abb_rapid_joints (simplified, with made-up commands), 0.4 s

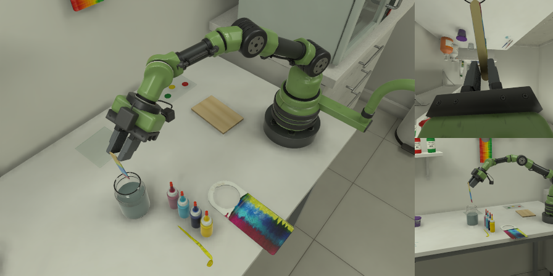R joints 18 54 45 7 46 -53, 532 -129 276, 71 0 -71, -17 97 -17, 17. Camera 704 260 775, -48 -43 -76, -67 75 0
MoveAbsJ [17.5,53.9,45.0,7.5,45.5,-53.4], v10, fine, tool0;
g_MoveTo 17.3;

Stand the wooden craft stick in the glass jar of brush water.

MoveAbsJ [20.9,60.6,32.2,6.2,53.7,-43.9], v150, fine, tool0;
g_MoveTo 14.7;
